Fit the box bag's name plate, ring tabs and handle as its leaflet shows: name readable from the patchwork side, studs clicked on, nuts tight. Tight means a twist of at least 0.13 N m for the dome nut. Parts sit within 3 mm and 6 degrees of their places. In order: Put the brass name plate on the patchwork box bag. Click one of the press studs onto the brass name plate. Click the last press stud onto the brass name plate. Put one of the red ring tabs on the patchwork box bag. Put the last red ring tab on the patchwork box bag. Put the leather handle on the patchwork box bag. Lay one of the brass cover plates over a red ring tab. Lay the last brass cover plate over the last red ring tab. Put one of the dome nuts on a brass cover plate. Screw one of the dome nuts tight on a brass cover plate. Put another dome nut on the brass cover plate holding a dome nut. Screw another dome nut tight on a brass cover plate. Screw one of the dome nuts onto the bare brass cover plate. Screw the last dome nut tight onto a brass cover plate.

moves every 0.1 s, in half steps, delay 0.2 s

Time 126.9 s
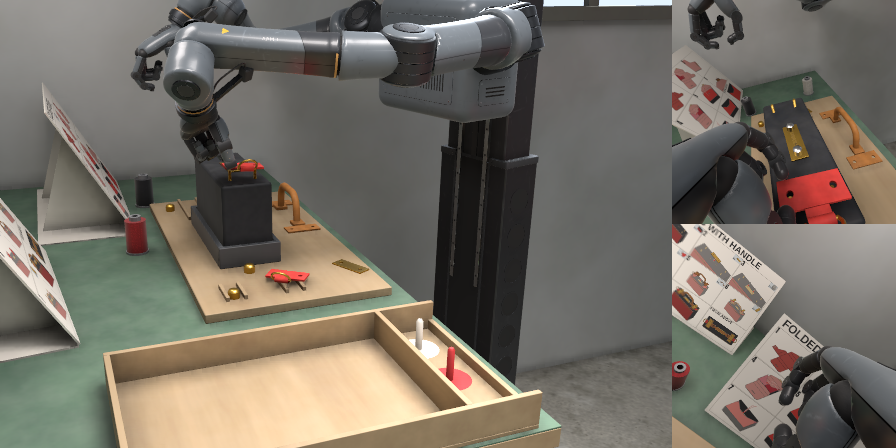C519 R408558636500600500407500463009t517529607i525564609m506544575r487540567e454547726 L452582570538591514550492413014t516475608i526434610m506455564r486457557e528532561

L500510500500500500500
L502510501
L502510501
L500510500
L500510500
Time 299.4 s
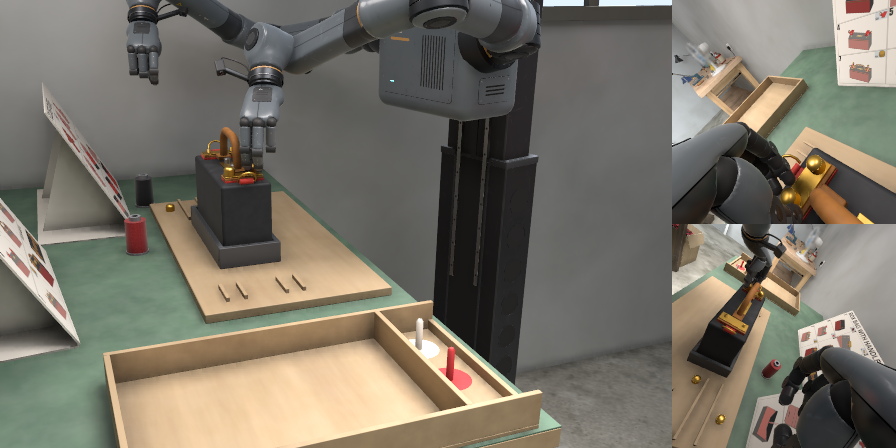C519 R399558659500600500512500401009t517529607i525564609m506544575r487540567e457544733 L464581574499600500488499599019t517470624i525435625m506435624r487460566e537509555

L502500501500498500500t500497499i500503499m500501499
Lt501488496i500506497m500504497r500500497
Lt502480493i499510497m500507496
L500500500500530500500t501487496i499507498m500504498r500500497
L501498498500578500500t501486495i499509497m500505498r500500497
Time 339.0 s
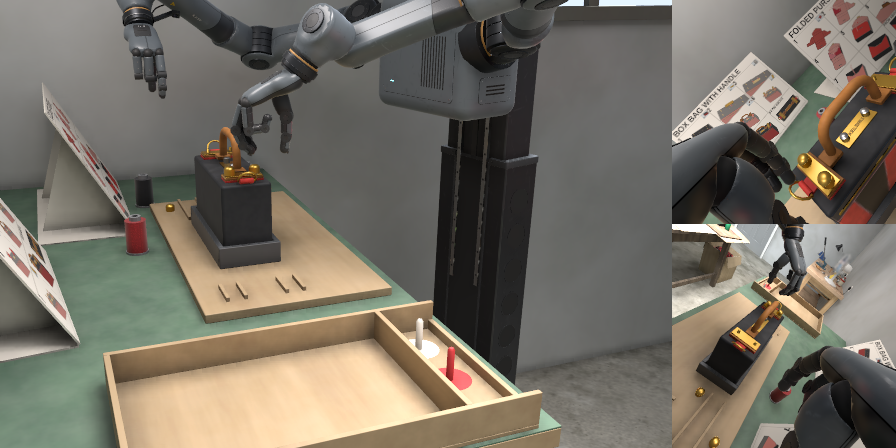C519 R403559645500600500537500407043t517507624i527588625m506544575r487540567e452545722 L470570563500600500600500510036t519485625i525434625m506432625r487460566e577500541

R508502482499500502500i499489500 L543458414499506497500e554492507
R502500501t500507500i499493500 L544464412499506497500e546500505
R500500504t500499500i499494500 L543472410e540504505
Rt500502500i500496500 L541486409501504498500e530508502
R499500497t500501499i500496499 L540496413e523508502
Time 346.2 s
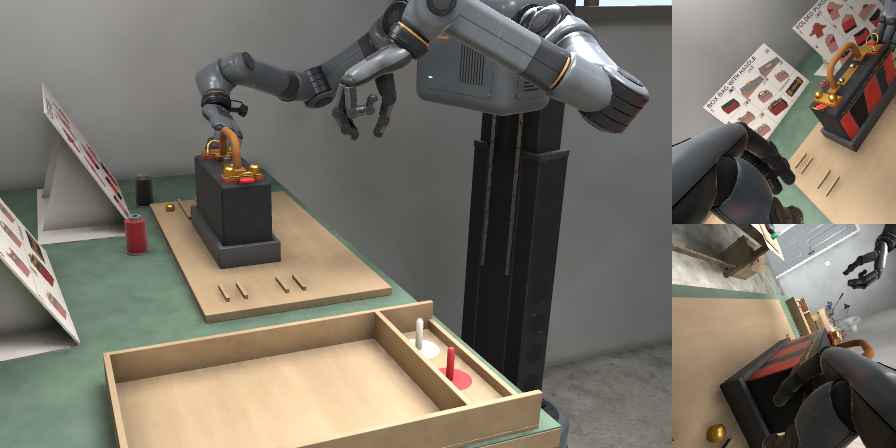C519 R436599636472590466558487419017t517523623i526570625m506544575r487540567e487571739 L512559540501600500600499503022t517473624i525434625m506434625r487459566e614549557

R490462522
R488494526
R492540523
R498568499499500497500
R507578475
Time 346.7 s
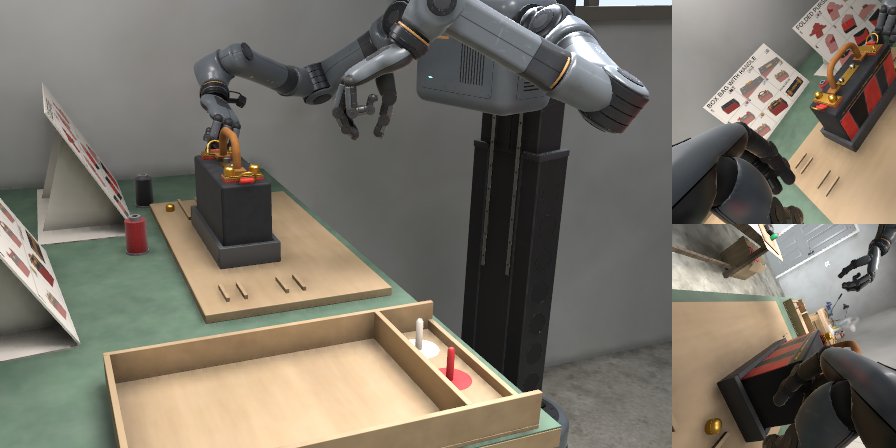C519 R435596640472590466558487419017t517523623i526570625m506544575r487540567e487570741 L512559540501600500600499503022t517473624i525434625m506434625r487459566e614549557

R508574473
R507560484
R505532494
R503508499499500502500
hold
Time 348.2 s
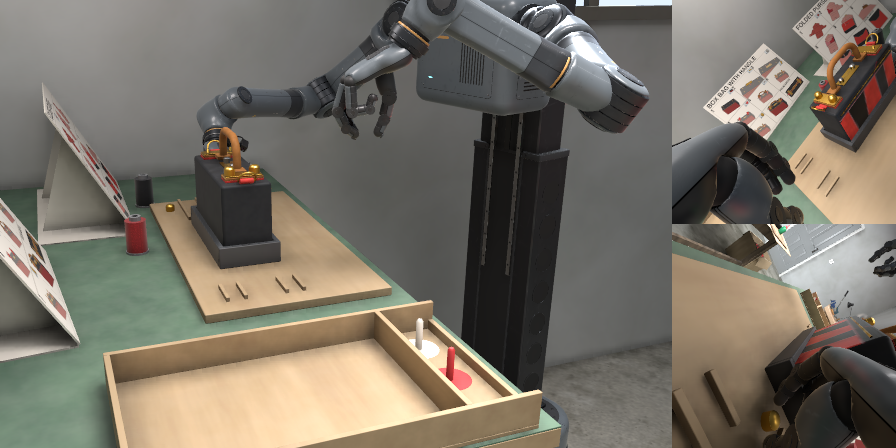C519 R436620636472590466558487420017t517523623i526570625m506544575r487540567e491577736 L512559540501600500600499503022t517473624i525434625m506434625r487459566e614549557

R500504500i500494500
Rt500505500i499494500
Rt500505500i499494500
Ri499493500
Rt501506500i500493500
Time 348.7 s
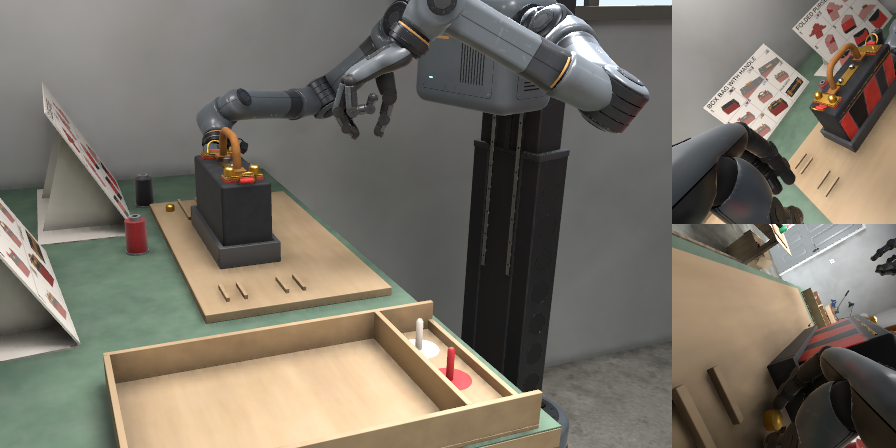C519 R435621636472590466558488419011t516526624i525564625m506544575r487540567e491578735 L512558541501600500600499503022t517473624i525434625m506434625r487459566e614549557

Rt501503499i500497499
Rt502507498i500494497m500500498r500500498
Rm500500497r500500497
Rt501508499i499493498
Rm500500497r500500497
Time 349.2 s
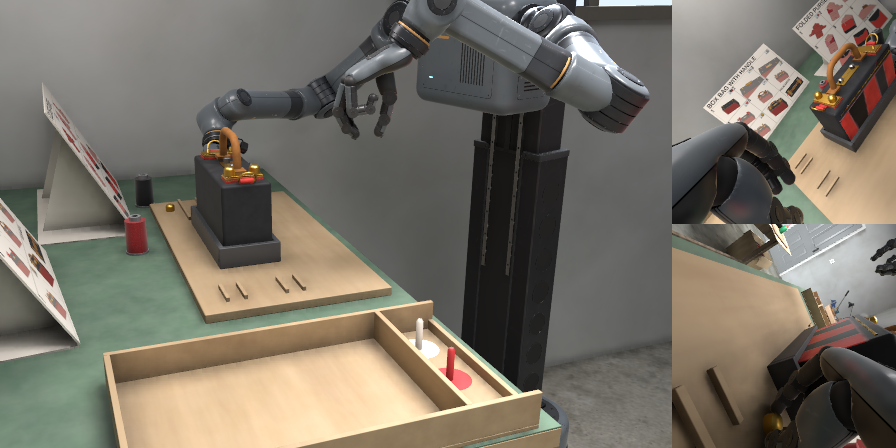C519 R435621635472590466558488420007t516528624i525559625m506544575r487540567e491578735 L512558540501600500600499503022t517473624i525434625m506434625r487459566e614549557

hold
Rt502508498m500500497r500500497
hold
R499502502m500500497r500501498
R498502510
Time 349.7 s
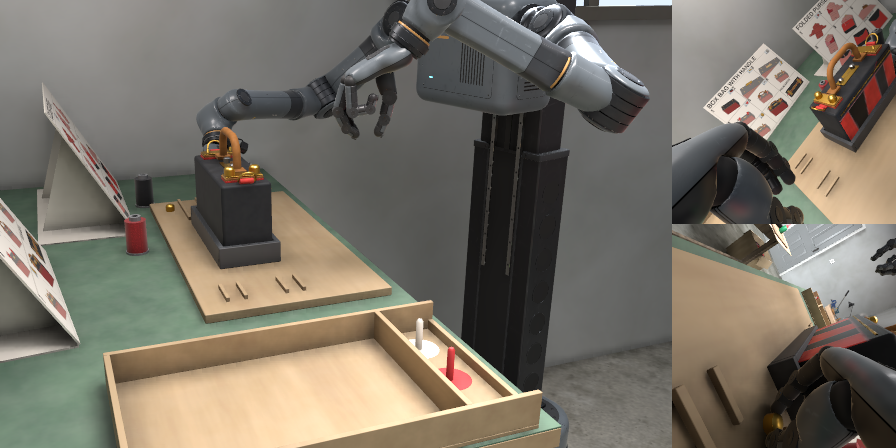C519 R435621635472590466558488420006t515528624i524558625m506544570r487540562e491578735 L512558540501600500600499503022t517473624i525434625m506434625r487459566e614549557

R497502521501500498500
R496502524
R496502524
R495502515500500500500
R498502505
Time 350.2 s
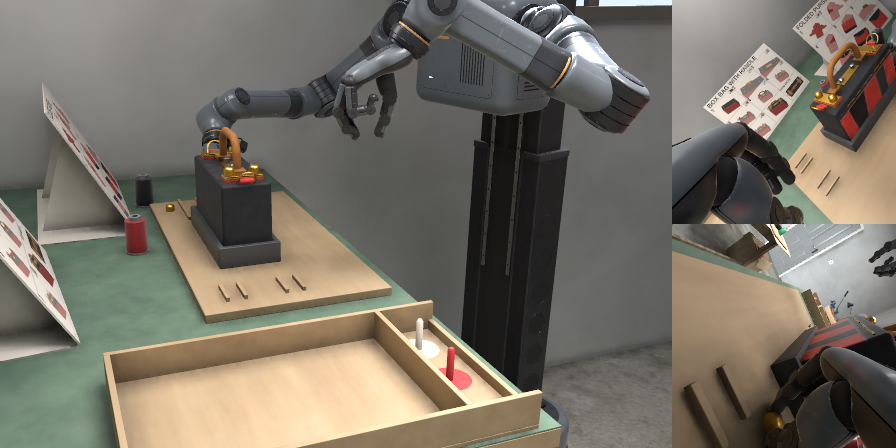C519 R435621638473590466558487420006t515529624i525559626m506544567r487541560e492577737 L512559540501600500600499503022t517473624i525434625m506434625r487459566e614549557

hold
hold
Rt501503500i500496499
Rt500501500i500501500
Rt500499500
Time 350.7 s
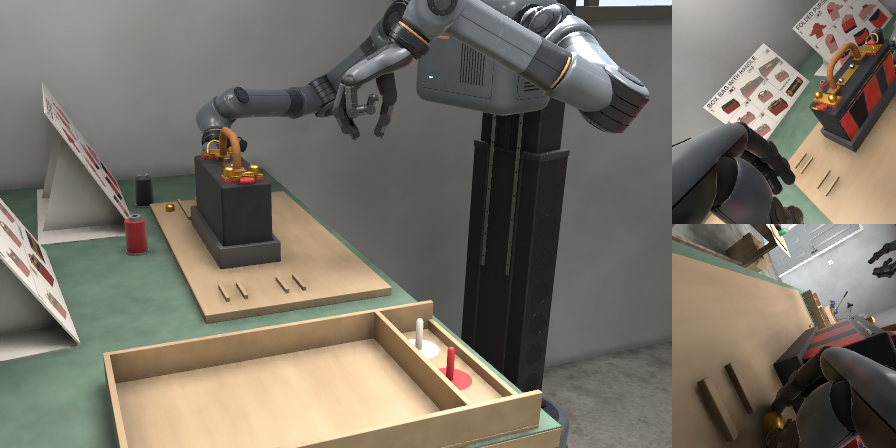C519 R435621640473590466558487420006t515530623i525559626m506544567r487541560e492577738 L512559540501600500600499503022t517473624i525434625m506434625r487459566e614549557

Rt500498500i500502500
Rt500497500i500502500
Rt500497500i500503500
Rt501491500i501511500m500500503r500499502
Rt502490500i501512499m500500505r500499504
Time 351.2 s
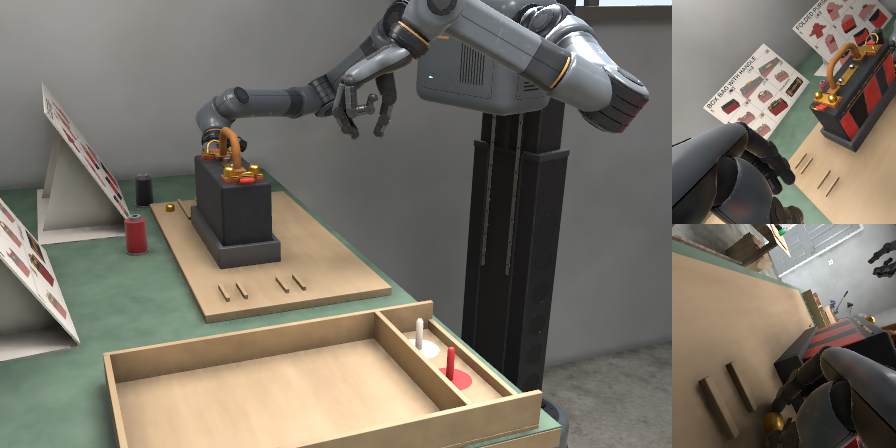C519 R435621641473590466558487420008t515528624i525561626m506544567r487541560e492577739 L512559540501600500600499503022t517473624i525434625m506434625r487459566e614549557

Rt502490500m500500506r500499505
Rt503492500i500501499r500500504
R499486502t503495500i500496500m500500503
R499456502501500498500
R498422499503500497500t500503500i500497500r500500501
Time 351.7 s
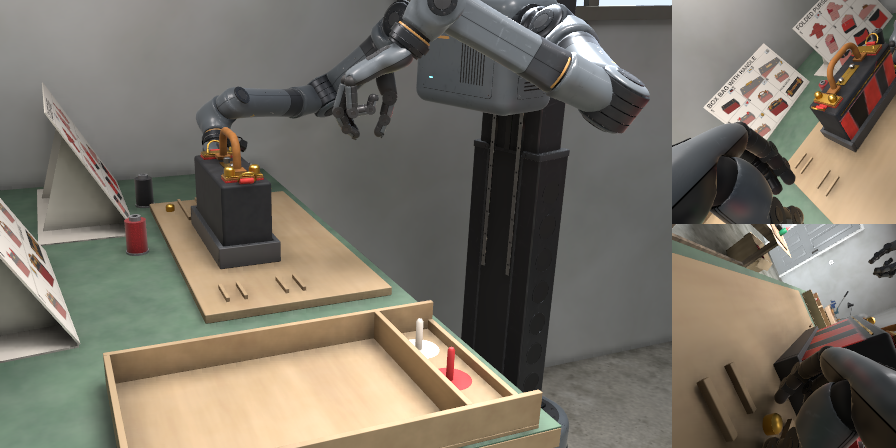C519 R435621640473590466558487420021t516520623i526572625m506544573r487540565e492577738 L512559540501600500600499503022t517473624i525434625m506434625r487459566e614549557

R498400499506500496500t499506500
R501390498507500494500t499507500i500499500
R499388497507500494500
R496388498507500494500
R498388499508500493500
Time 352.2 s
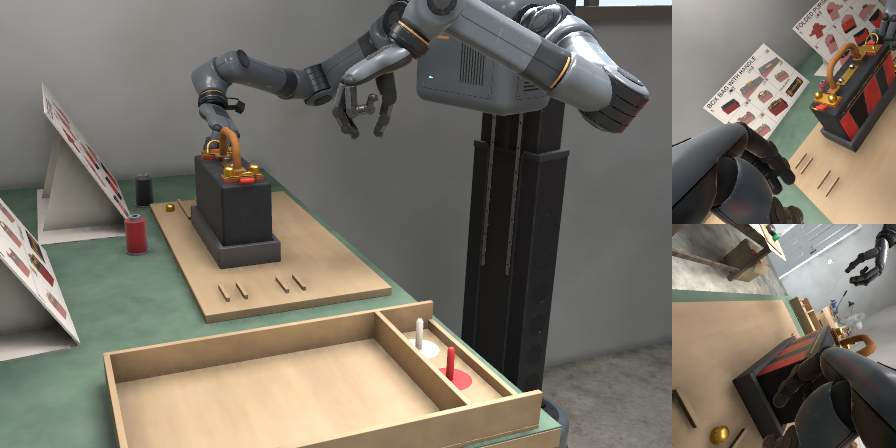C519 R435597641476592470557489419016t517524623i525568625m506544575r487540567e487570740 L512559540501600500600499503022t517473624i525434625m506434625r487459566e614549557

R498390499508502493500e465446484
R500394500507502494500
R500406500504500495500
R500424500
R498450499
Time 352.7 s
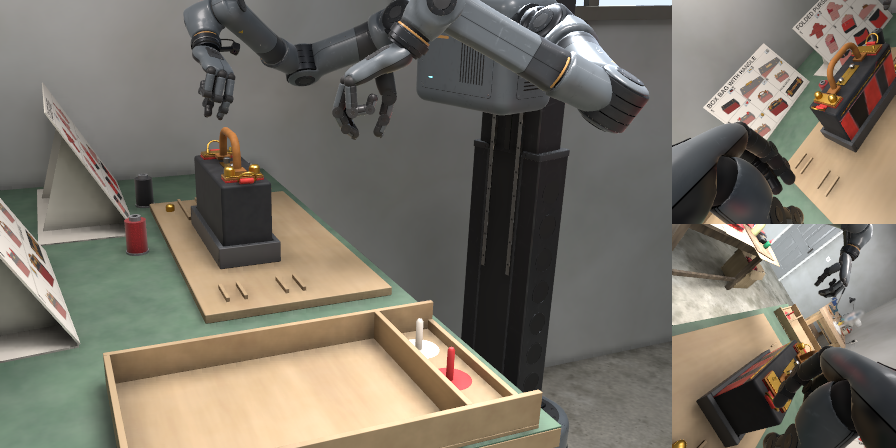C519 R434567641480595476556491418014t517525623i525567625m506544575r487540567e478557736 L512559540501600500600499503022t517473624i525434625m506434625r487459566e614549557

hold
R499496502
hold
hold
Rt499499501i500502501m500500501
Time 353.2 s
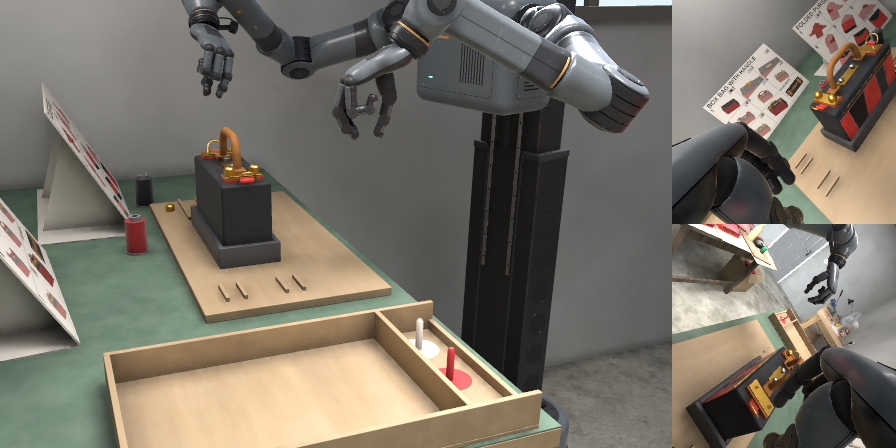C519 R434558641481595477556491418014t517525623i525567625m506544575r487540567e475552733 L512559540501600500600499503022t517473624i525434625m506434625r487459566e614549557

Rt499491502i501509502m500501510
Rt500482502i502523502m500512532
Rt500471500i503532499m500542546
Rt501470497i502524498m500555539
Ri501515497m500546518
Ri501508498m500523503
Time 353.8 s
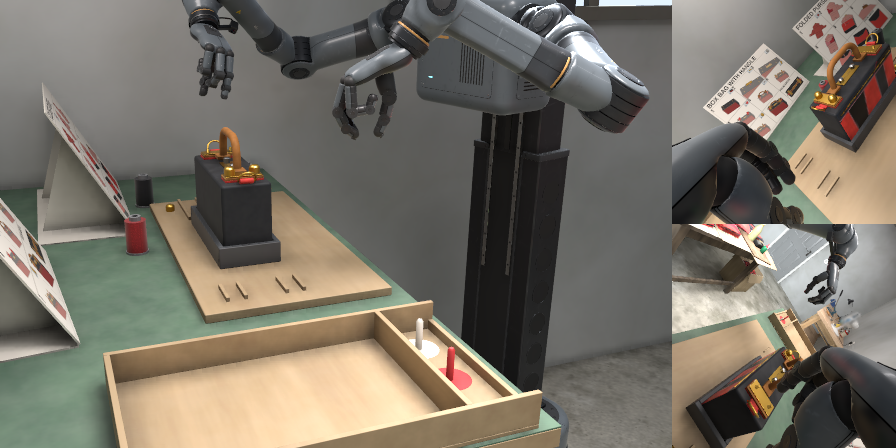C519 R434558641481595477556491418061t517503625i528594627m506565616r487540567e475552733 L512559540501600500600499503022t517473624i525434625m506434625r487459566e614549557

Rt500496499m500514499
hold
hold
R490506526t500505502i499495501m500491500
R482520549t500510502i499489501m500488500
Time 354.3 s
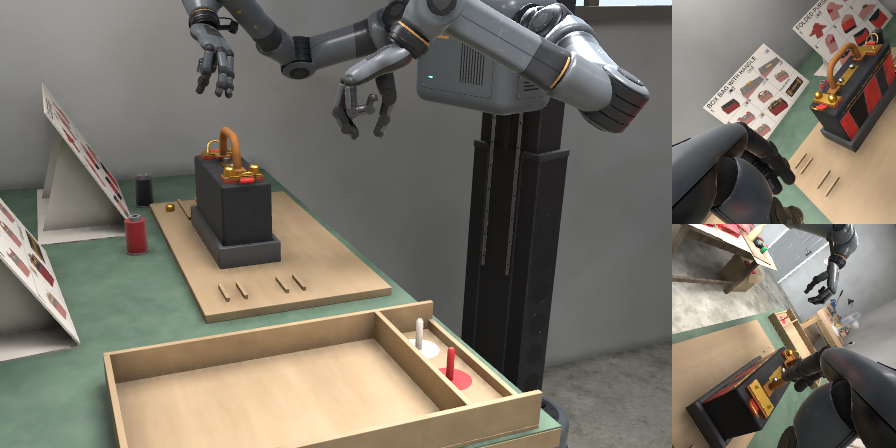C519 R434558641481595477556491418096t517487622i529605624m506606625r487540567e475552733 L512559540501600500600499503022t517473624i525434625m506434625r487459566e614549557

R487556538t500511501i499489500m500488500
R496592514503500499500t500512501i499492499m500489500
R501612492503500497500i499493499m500488500
R505614480506500496500i499489500m500488500
R506612476514502489500t499503498i499489500m500488500
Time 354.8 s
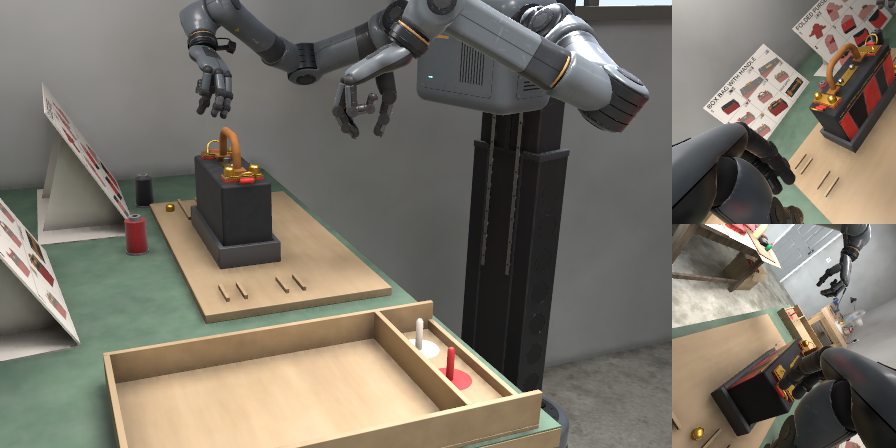C519 R432573648482596477556491418074t517501626i528591625m506591625r487540567e479556739 L512558541501600500600499503022t517473624i525434625m506434625r487459566e614549557

R505610478522504481500t499507499i499489500m500488500
R505606480524504480500t500509500i499488500m500488500
R504600482523504482500t500511500i499488500m500493500
R504586486517504488500t500511500i499494500m500495500
R501568492509502495500t500510500i500496500m500497500
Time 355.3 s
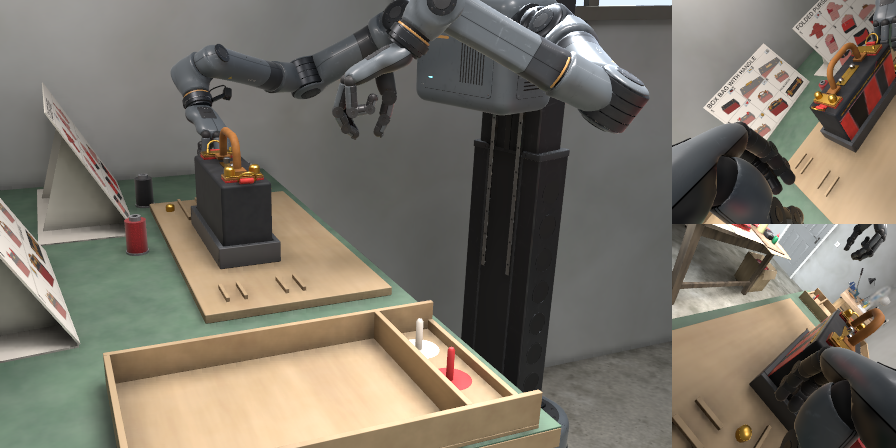C519 R434604642496600494553497416047t517510624i526574625m506572625r487540567e480564730 L512558540501600500600499503022t517473624i525434625m506434625r487459566e614549557

R501538498t500510500
R502510501500500500500t500502499i500497499m500497499r500500499
Rt500501500i500499500m500499500r500500501
Rt500501500r500500501
R500500500t500506500i500498500m500498500r500500499
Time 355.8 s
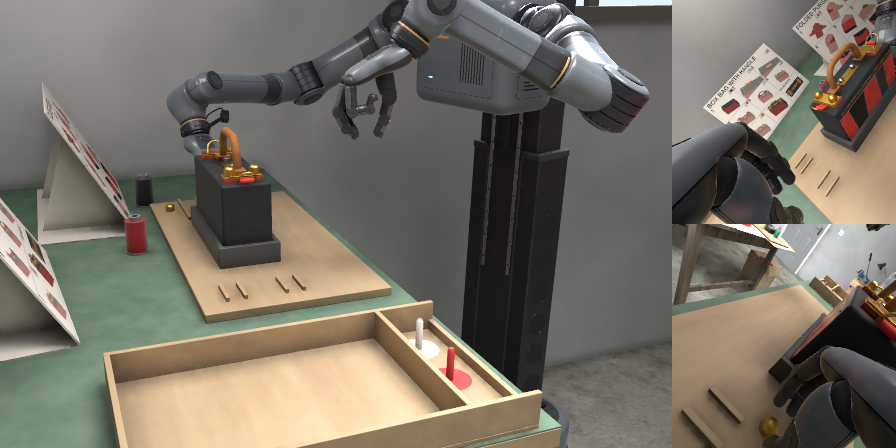C519 R434616641500600501552500415029t517522624i525567624m506568624r487540566e480567723 L512558540501600500600499503022t517473624i525434625m506434625r487459566e614549557

R500504500t500504500i500501500m500501500r500500499
R501506503499500502500t500502500i500501500m500501500
R501510503m500501500r500500501
R500510500
R500512500
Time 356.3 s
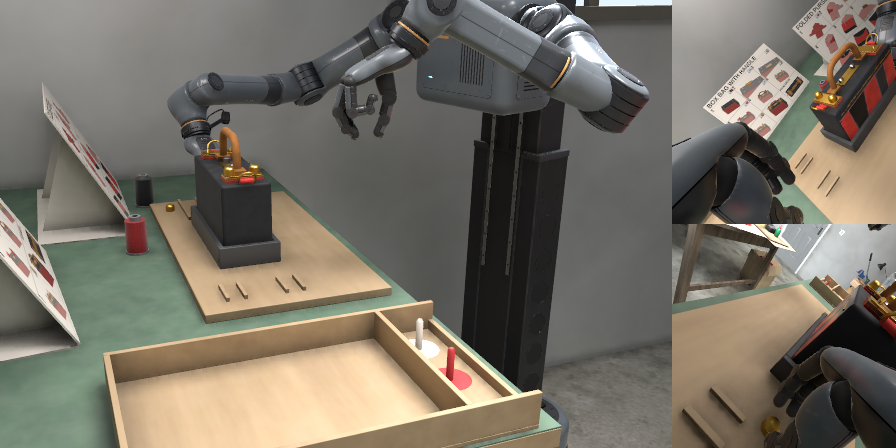C519 R434617641499600500552500415026t517526624i525568625m506568625r487540566e481567723 L512559540501600500600499503022t517473624i525434625m506434625r487459566e614549557

R500510500
R500512500
R500510500
R500508500
R500506500
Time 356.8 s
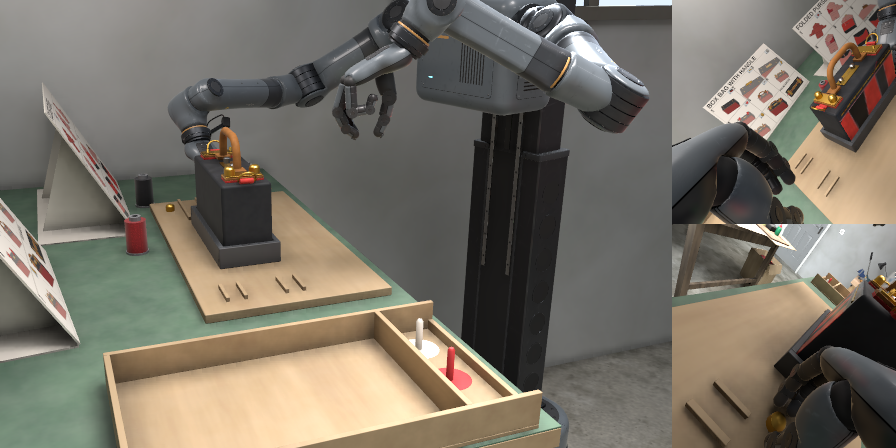C519 R434620641500600500552500415026t517526624i525568625m506568625r487540567e481568723 L512559540501600500600499503022t517473624i525434625m506434625r487459566e614549557

R500506500
R502506501
R500500500
hold
R500500500
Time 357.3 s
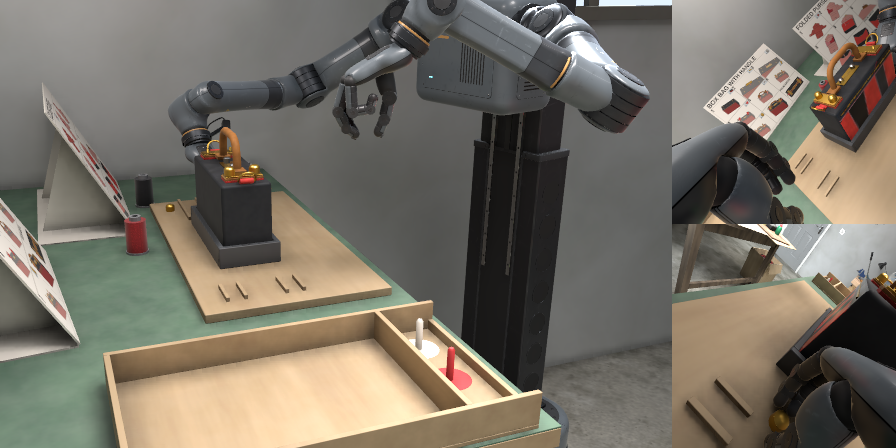C519 R434622641499600500552500415026t517525624i525568625m506568625r487540567e481569722 L512558540501600500600499503022t517473624i525434625m506434625r487459566e614549557

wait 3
Rt500502500i500499500m500499500
Rt500506500i500495500m500495500
hold
Rt500505500i499494500m500495500
Rt500505500i499494500m500495500
Rt500505500i499494500m500495500
Rt500501500i500499500m500495500
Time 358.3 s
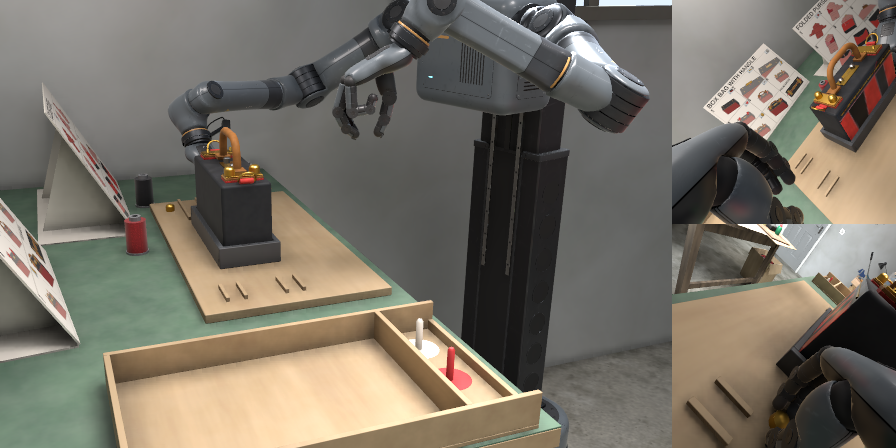C519 R434622641499600500552500415017t517530624i525563625m506563625r487540567e481569722 L512559540501600500600499503022t517473624i525434625m506434625r487459566e614549557

Rt500504499i500497499m500499499
Rt501509497i500496498m500498498r500500498
Rt501513496i499494498m500497498r500500497
Rm500496498
Rr500500497
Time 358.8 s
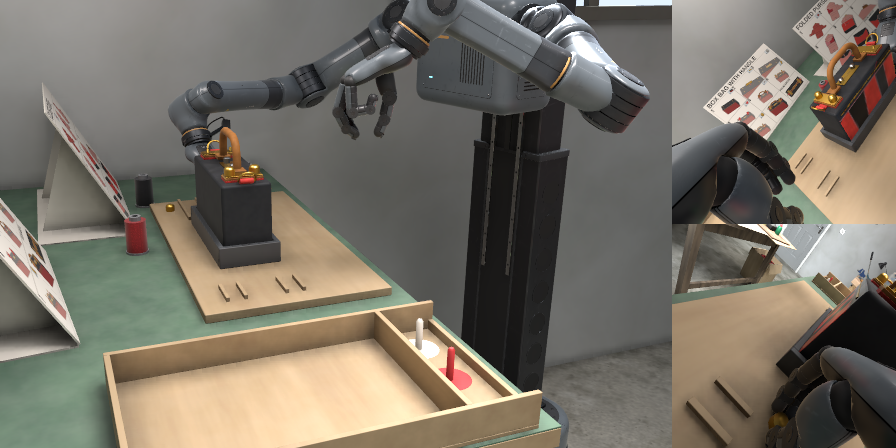C519 R434622641499600500552500415013t517531624i525561625m506560625r487540567e481569722 L512559540501600500600499503022t517473624i525434625m506434625r487459566e614549557

Rt501510497i500494498m500495498r500500497
hold
Rr500500497
hold
R500494500
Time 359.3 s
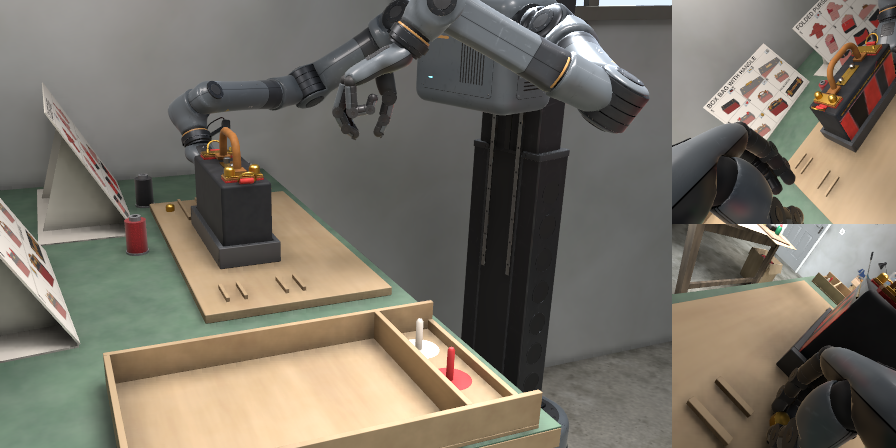C519 R434622641499600500552500415011t517533623i525560625m506560624r487540562e481569722 L512559540501600500600499503022t517473624i525434625m506434625r487459566e614549557

R500488500r500501497
R499472502500502500500
R499452506500504500500
R497426512500508500500
R494404517500514500500r500501499
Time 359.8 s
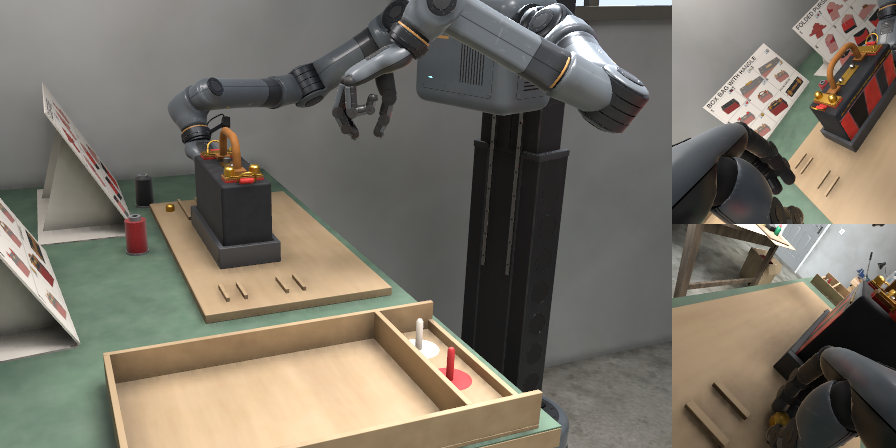C519 R434619641499600500552500414011t517533623i525560625m506560624r487541558e481568723 L512559540501600500600499503022t517473624i525434625m506434625r487459566e614549557

R493394521500520500500
R490392522500522500500
R491392511501524498500
R494392495499524497500
R497412459498524499500
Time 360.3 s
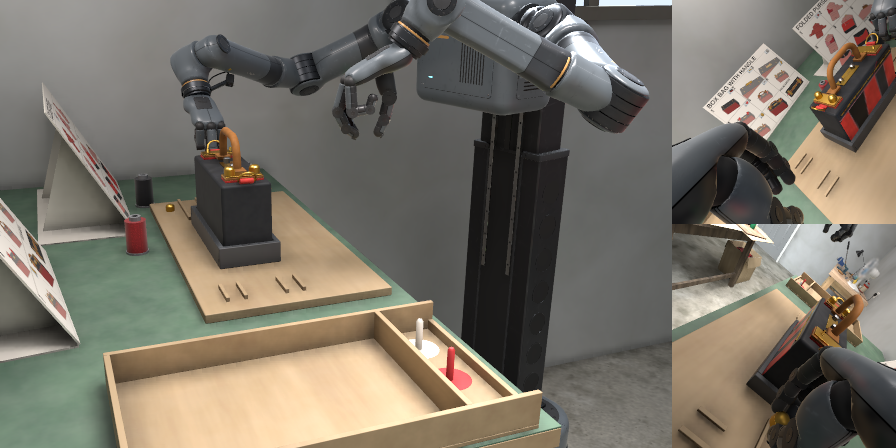C519 R432593646499600500539501408011t517533623i525560625m506560624r486542557e479561731 L512559540501600500600499503022t517473624i525434625m506434625r487459566e614549557

R502442422500522500500
R505472401500520500500
R506492395500518500500
R506506408500512500500
R506512428
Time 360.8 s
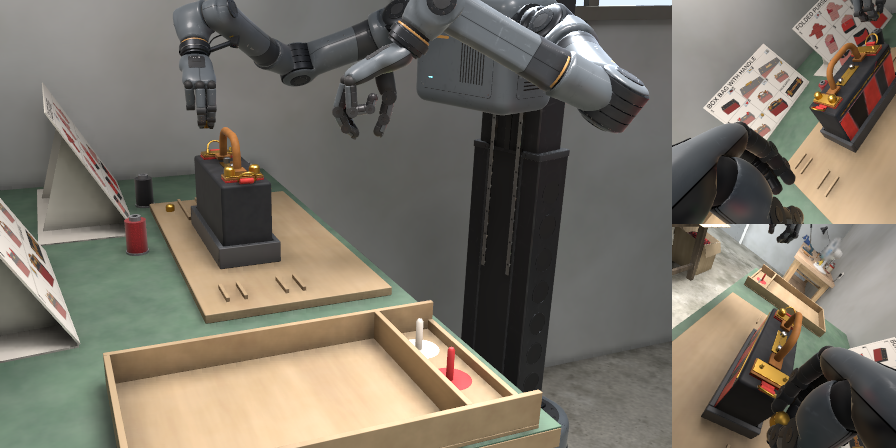C519 R432573632500600500517500402011t517533623i525560625m506560624r486542557e474555723 L512558540501600500600499503022t517473624i525434625m506434625r487459566e614549557

R504512458
R502506486
hold
R499500502
hold
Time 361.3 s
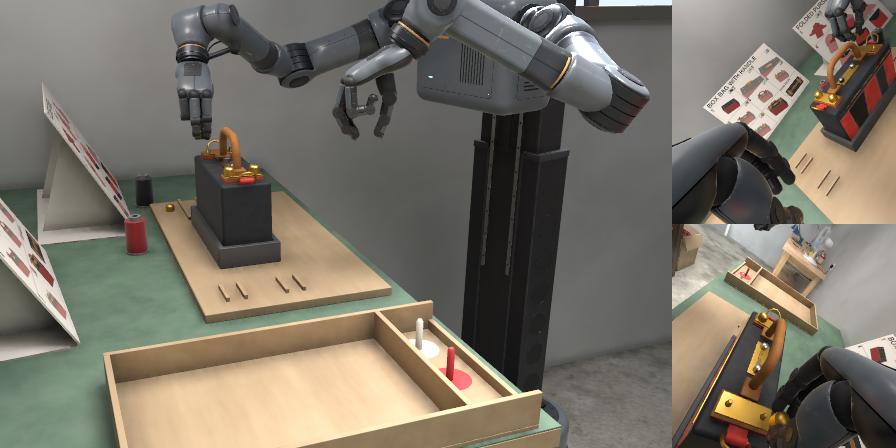C519 R433575616500600500512500401011t517533623i525560625m506560624r486542557e474554710 L512559540501600500600499503022t517473624i525434625m506434625r487459566e614549557

R507504494
R515510487
R514514489
R510514493
R506510496
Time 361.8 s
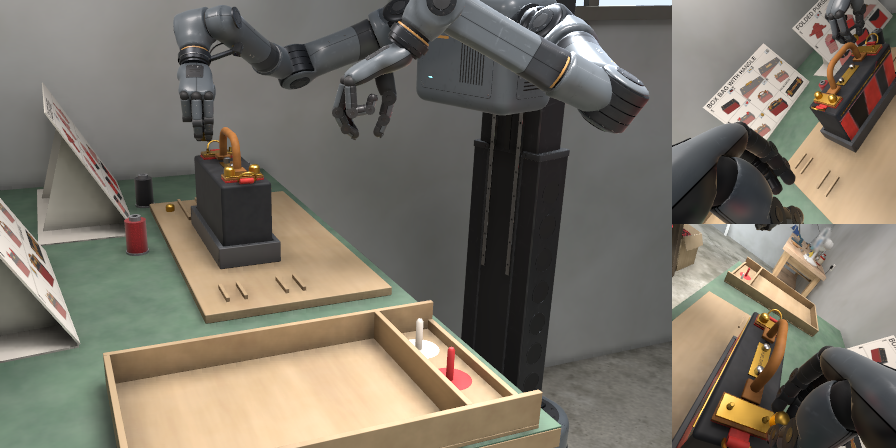C519 R435576614500600500512500401011t517533623i525560625m506560624r486542557e474555710 L512559540501600500600499503022t517473624i525434625m506434625r487459566e614549557

R503506499
hold
hold
hold
hold
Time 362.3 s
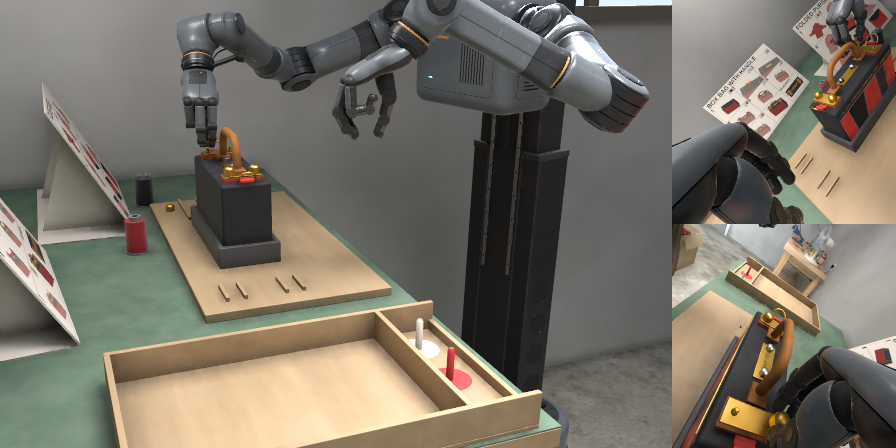C519 R436578613500600500512500401011t517533623i525560625m506560624r486542557e474556710 L512559540501600500600499503022t517473624i525434625m506434625r487459566e614549557

R503498499
R503502499
R500506500
R500510500
R500510500
R500508500
R500506500
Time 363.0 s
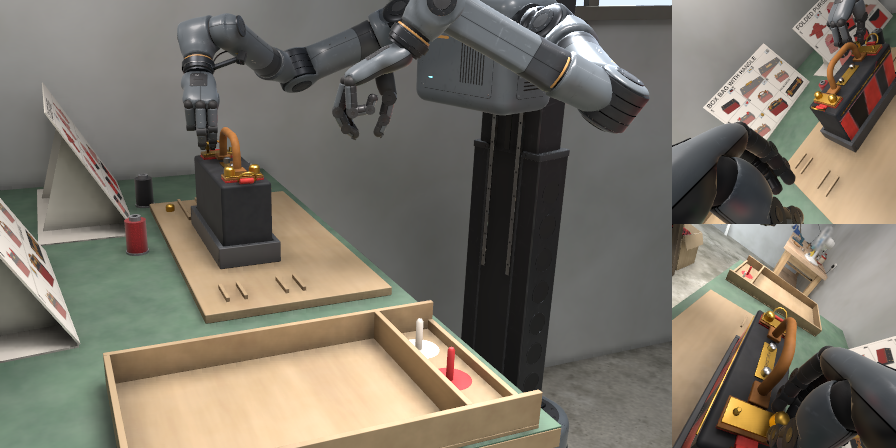C519 R436580613500600500512500401011t517533623i525560625m506560624r486542557e475557710 L512559540501600500600499503022t517473624i525434625m506434625r487459566e614549557

hold
hold
hold
R500500500
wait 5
R502500501499516502500
R503502499499532502500
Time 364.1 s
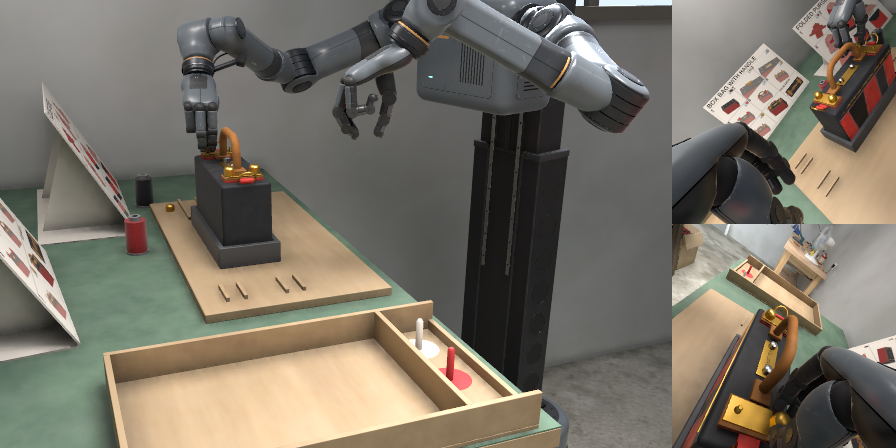C519 R436581613500600500512500401011t517533623i525560624m506560624r486542557e475557710 L512559540501600500600499503022t517473624i525434625m506434625r487459566e614549557

R503502499500536500500
R501502498500540500500
R501502498500558500500
R501502498500578500500
R501502498500588500500
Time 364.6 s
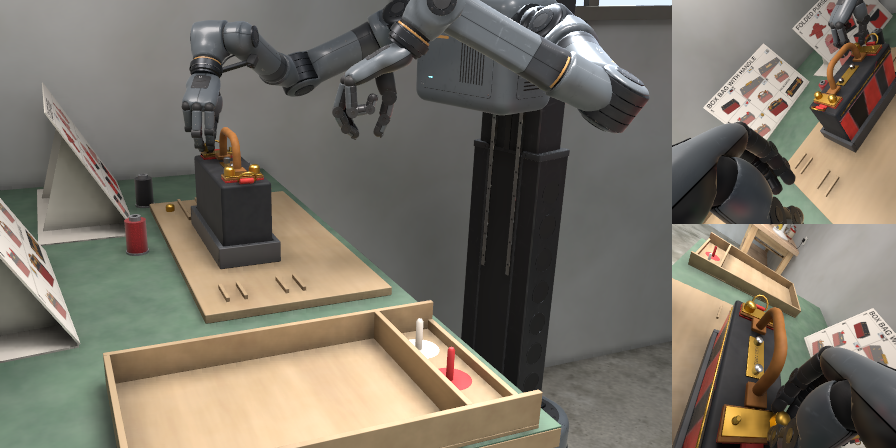C519 R436581613499600500485500401011t516533623i525560624m506560624r486542557e476560713 L512558540501600500600499503022t517473624i525434625m506434625r487459566e614549557

R501502498500590500500
R500502500500590500500
R500502500502584501500
R500502500502554501500
hold
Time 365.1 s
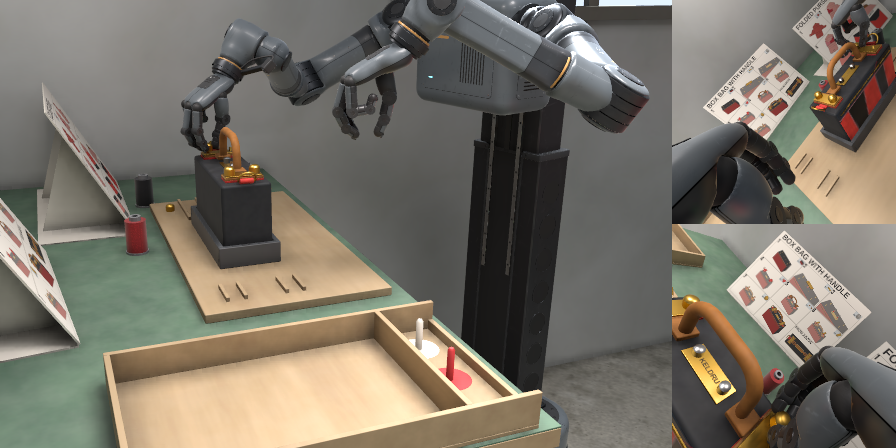C519 R436581613500600500419500442011t516533623i525560624m506561624r486542557e479565709 L512559540501600500600499503022t517473624i525434625m506434625r487459566e614549557

hold
hold
R499502502501548498500t501507498i500496499m500496498
R501502503500582500500t500502500i500499500m500499500
R501502503502518501500t499499500i500500499m500501500
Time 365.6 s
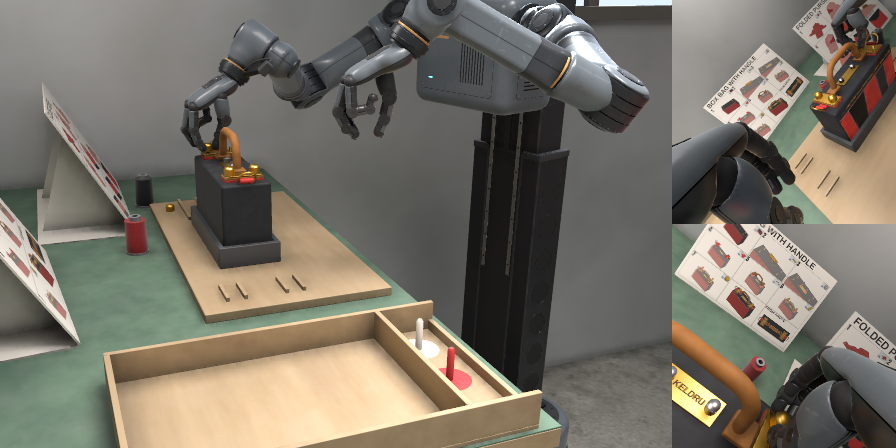C519 R436581613500600500407500463011t516533623i525560624m506561624r486542557e480566705 L512559540501600500600499503022t517473624i525434625m506434625r487459566e614549557

R500500504502432501500t499498500i500501500m500501500e486498560
R501498507500392500500t500498500i500502500m500501500
R501496507498386499500t500498500i500503500m500502500
R499498502498386499500t500497500i500502500m500503500
R501500498498386499500t500499500i500499499m500501500
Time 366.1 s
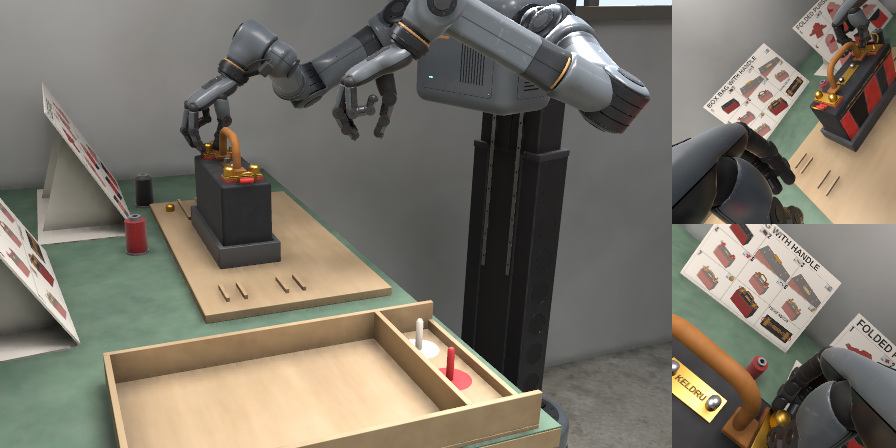C519 R436581613500600501413500450015t516531624i525563625m506563625r486542557e479566708 L512559540501600500600499503022t517473624i525434625m506434625r487459566e614549557

R498500499498386499500i500497499
R496498500498394499500t501504500i500497500m500497500r500498510
R497496501496434498500t501505500i500496500m500499500
R500496500498476499500t501503499i500499500m500498499
Rt501511496i500496498m500495497r500500501
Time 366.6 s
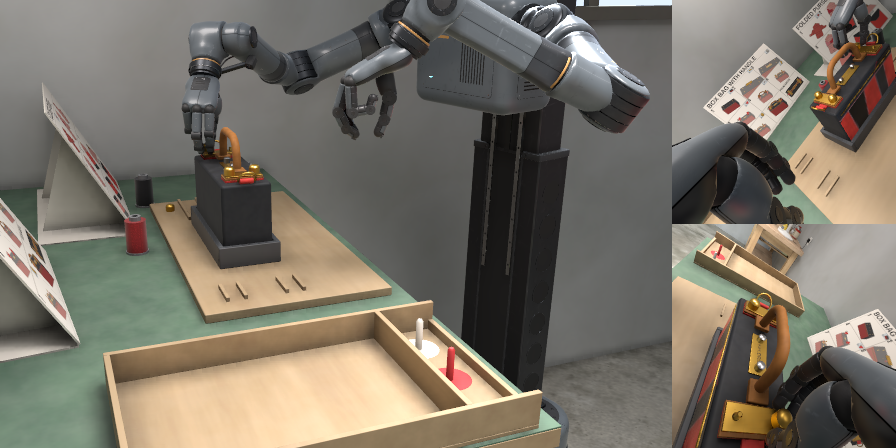C519 R436581613499600501501501400018t516530624i525564624m506564625r487542558e475558712 L512559540501600500600499503022t517473624i525434625m506434625r487459566e614549557

Rt502518493i499492497m500492496r500500497
Rt501514496i500494498m500494498
R500498500498508499500t502516494i499492497m500493497r500500497
R500500500500548500500t502518494m500492497r500500497
R501500498502592501500t503519493i499490497m500491497
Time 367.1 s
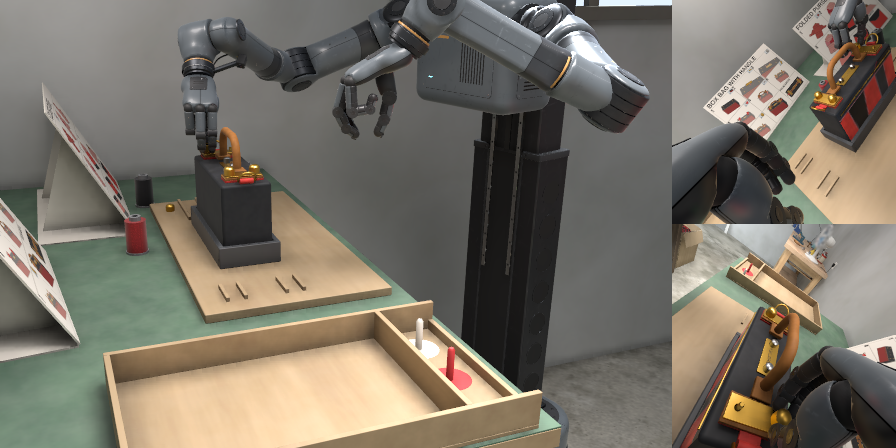C519 R436581614499600500512500401011t517535622i525562624m506561623r487540564e475557711 L512558540501600500600499503022t517473624i525434625m506434625r487459566e614549557

R503500499500610500500t503520492r500500497
R503500499500614500500t503523491i499488497m500489496
R501500498500614500500t503524490i499487496m500488495r500501497
R501500498500614500500t502519493i499490497m500491496
R500500500500616500500t501507498i500497499m500497499r500500501
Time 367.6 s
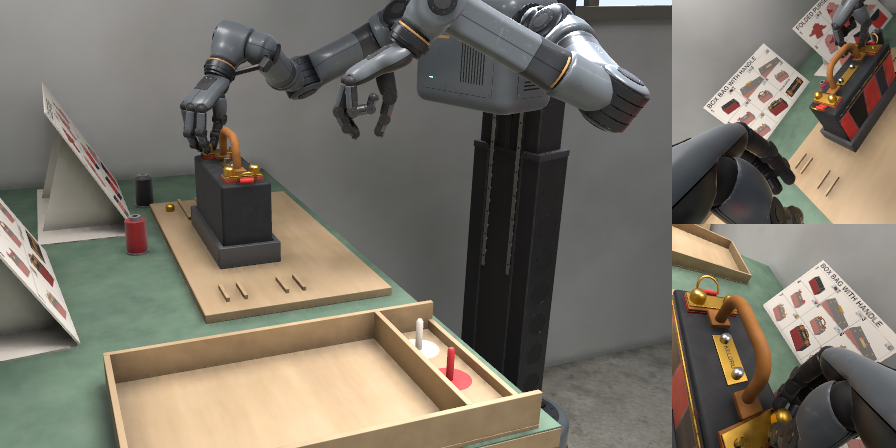C519 R436581613500600501438501422009t517536622i525562624m506561624r487540560e477563714 L512558540501600500600499503022t517473624i525434625m506434625r487459566e614549557

R500498500502600501500t500500499i500501500m500501500
R499498502502518501500t500499500i500502500m500502500
R499496502502432501500t500499500i500502500m500502500
R500496504500392500500t500499500i500503500m500502500
R500498504501384498500i500501500
